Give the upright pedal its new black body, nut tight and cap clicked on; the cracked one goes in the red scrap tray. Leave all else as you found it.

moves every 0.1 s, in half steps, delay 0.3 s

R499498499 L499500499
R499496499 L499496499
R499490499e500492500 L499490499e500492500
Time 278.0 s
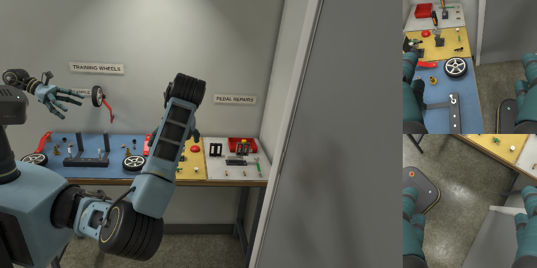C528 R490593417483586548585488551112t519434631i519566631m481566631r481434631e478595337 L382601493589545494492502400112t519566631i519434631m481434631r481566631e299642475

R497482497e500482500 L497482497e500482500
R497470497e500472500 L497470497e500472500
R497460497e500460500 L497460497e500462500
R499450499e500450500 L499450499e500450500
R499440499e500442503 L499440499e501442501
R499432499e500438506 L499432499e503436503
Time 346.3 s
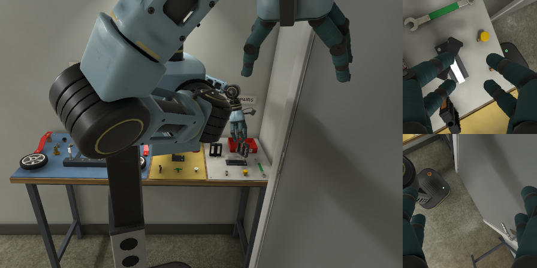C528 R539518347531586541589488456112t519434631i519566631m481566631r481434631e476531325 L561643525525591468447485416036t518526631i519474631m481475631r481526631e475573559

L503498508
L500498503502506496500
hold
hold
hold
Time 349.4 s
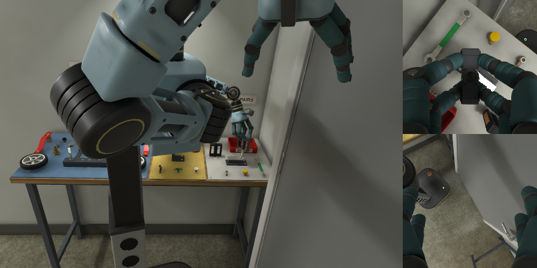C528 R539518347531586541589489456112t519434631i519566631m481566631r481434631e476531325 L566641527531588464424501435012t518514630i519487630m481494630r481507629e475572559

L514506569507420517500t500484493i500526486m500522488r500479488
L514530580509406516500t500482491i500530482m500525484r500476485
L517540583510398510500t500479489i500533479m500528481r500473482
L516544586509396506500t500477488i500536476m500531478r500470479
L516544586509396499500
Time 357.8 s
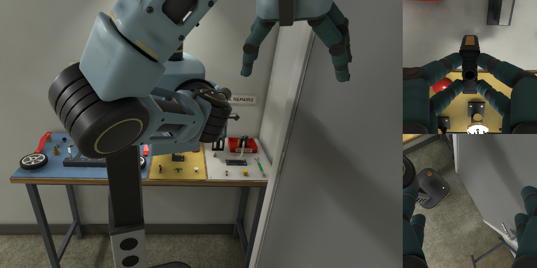C528 R538518347531586541589488456112t519434631i519566631m481566631r481434631e476531325 L539651536500600500507500400012t519513630i519486631m481486631r481514631e471571559

L543394470
L528404488
L525428497
L522460500
hold
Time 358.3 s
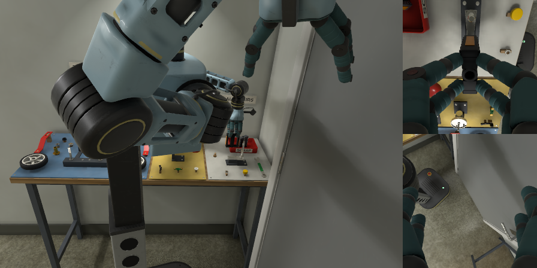C528 R539518347531586541589489456112t519434631i519566631m481566631r481434631e476531325 L552636526500600500507500400011t519513630i519486631m481486631r481514630e483573558

hold
hold
hold
hold
hold
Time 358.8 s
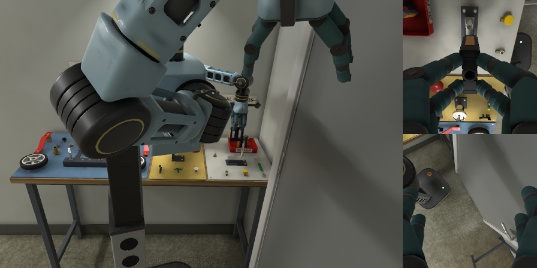C528 R539518347531586541589488456112t519434631i519566631m481566631r481434631e476531325 L555631526500600500506500400011t519513630i519486631m481486631r481514630e486572558

hold
L496500501
hold
hold
L497498500
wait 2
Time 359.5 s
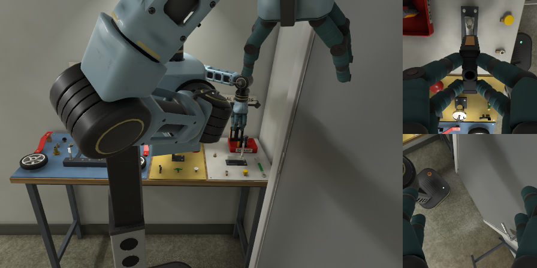C528 R539518347531586541589488456112t519434631i519566631m481566631r481434631e476531325 L555631526500600500507500400011t519513630i519486631m481486631r481514630e485572558

L514498500502500499500
L531498503
L546500502504500499500
L552500505
L546502502
L536502502
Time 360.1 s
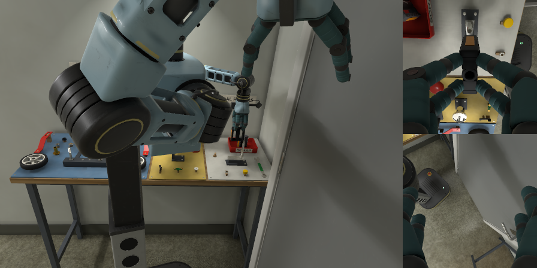C528 R539518347531586541589488456112t519434631i519566631m481566631r481434631e476531325 L559631527500600501507501400011t519513630i519486631m481486631r481514630e489573557

L520502501
Lt500482492i500529483m500530482r500472484
Lt500484494i500527486m500527485r500474487
Lt500484493r500474486
Li500526486
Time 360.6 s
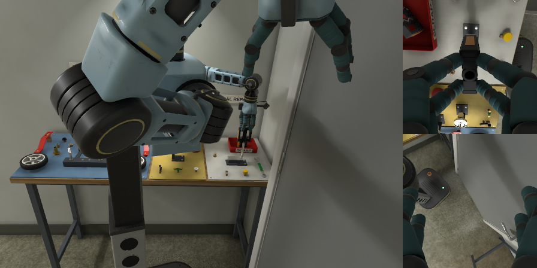C528 R539518347531586541589488456112t519434631i519566631m481566631r481434631e476531325 L566631527500600502506502400012t519513630i519486631m481486631r481514630e495575554

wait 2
L498504501
L498508501
L498512501
L497512500
L497512500
L497512500
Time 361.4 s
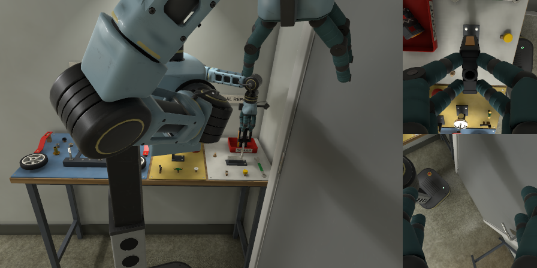C528 R539518347531586541589488456112t519434631i519566631m481566631r481434631e476531325 L566632527500600502507502400012t519514630i519486631m481486631r481514631e495575554

L500512500
L500512500
hold
L497506500
hold
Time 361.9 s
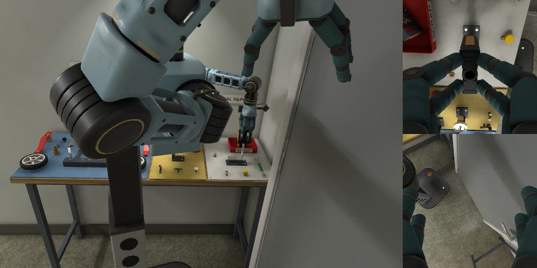C528 R539518347531586541589488456112t519434631i519566631m481566631r481434631e476531325 L566635527500600502506502400012t519514630i519486631m481486631r481514631e495576554

hold
hold
hold
L498518501
L498540501
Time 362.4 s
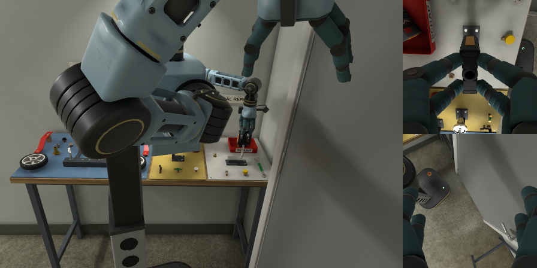C528 R539518347531586541589488456112t519434631i519566631m481566631r481434631e476531325 L566636527500600502506502400012t519514630i519486631m481486631r481514631e495576554

L498560501
L497570500
L497566500t500481491i500530483m500531481r500471483
L497556500t500485493i500525487m500526486r500476487
L497540500t500495499i500509497m500509497r500491497
L497524500t500501500i500499500m500499500r500501500
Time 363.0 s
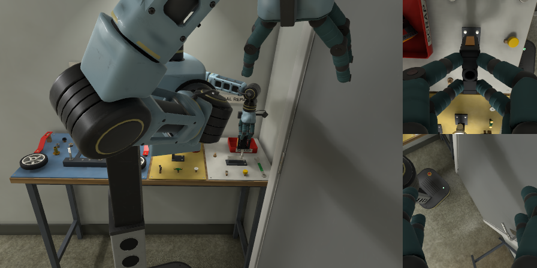C528 R539518347531586541589488456112t519434631i519566631m481566631r481434631e476531325 L566645527500600502507502400012t519514630i519486631m481486631r481514631e495580553

Lt500503500i500497500m500497500r500503500
L498504501t500505500i500495500m500495500r500505500
Lt500509500i500492500m500491500r500509500
Lr500507500
Lt500504500m500495500r500504500
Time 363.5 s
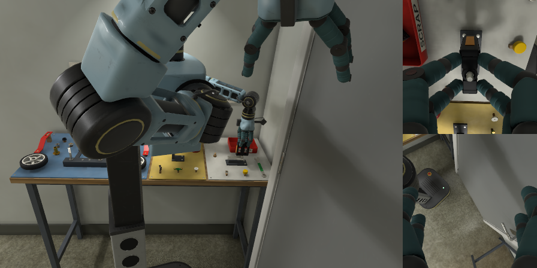C528 R539518347531586541589488456112t519434631i519566631m481566631r481434631e476531325 L566651527500600502506502400017t519516631i519483631m481484631r481517631e495581552

hold
L497496500
L497478500
L495458496500494500500t500496500i500505500m500505500r500496500
L487438482500466500500t500494498i500510497m500510497r500491497
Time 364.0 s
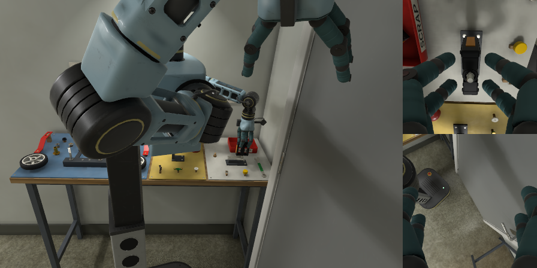C528 R539518347531586541589488456112t519434631i519566631m481566631r481434631e476531325 L566652527500600502506502400032t519524631i519476631m481476631r481524631e495581552

L474432459499434498500t500496500i500504500m500504500r500496500
L448448429499410498500t500492498i500513496m500513496r500487496
L425472403499398498500t500500501i500498501m500498501r500501501
L415504389497388500500i500497501
L414532387497382500500r500506502
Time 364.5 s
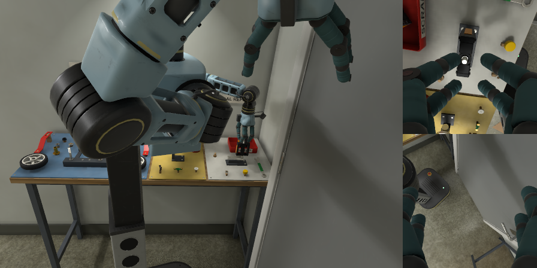C528 R539518347531586541589488456112t519434631i519566631m481566631r481434631e476531325 L563642522501600502533501405019t519518630i519483630m481483630r481517630e493579553

L431570404497378500500
L449602423497380500500
L468624444497386500500
L480628460497398500500
L487612475497422500500
